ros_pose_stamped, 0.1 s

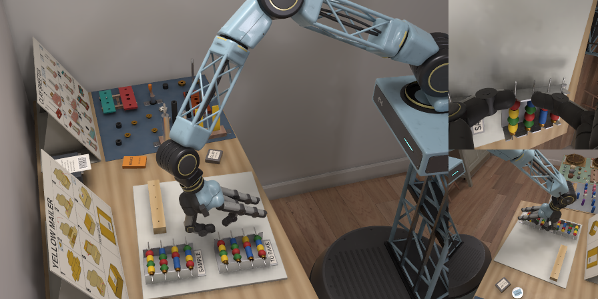R 684 165 66, -37 0 -93, -93 -6 37, 21, tips 0 -23 158, 30 118 163, 0 21 160, -30 125 157. Camera 841 1237 1228, -12 -76 -63, -99 16 0
pose: {position: {x: 0.6835, y: 0.1650, z: 0.0658}, orientation: {x: 0.715, y: -0.674, z: -0.135, w: 0.129}}
gripper: {position: 0.0207}
thumb: {thumb_x: 0.0000, thumb_y: -0.0228, thumb_z: 0.1579}
index: {index_x: 0.0303, index_y: 0.1184, index_z: 0.1625}
middle: {middle_x: 0.0000, middle_y: 0.0212, middle_z: 0.1601}
ring: {ring_x: -0.0303, ring_y: 0.1245, ring_z: 0.1572}

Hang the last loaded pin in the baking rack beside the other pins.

pose: {position: {x: 0.6839, y: 0.1476, z: 0.1066}, orientation: {x: 0.714, y: -0.674, z: -0.136, w: 0.130}}
gripper: {position: 0.0405}
thumb: {thumb_x: 0.0000, thumb_y: -0.0338, thumb_z: 0.1579}
index: {index_x: 0.0303, index_y: 0.1230, index_z: 0.1589}
middle: {middle_x: 0.0000, middle_y: 0.0322, middle_z: 0.1601}
ring: {ring_x: -0.0303, ring_y: 0.1236, ring_z: 0.1576}
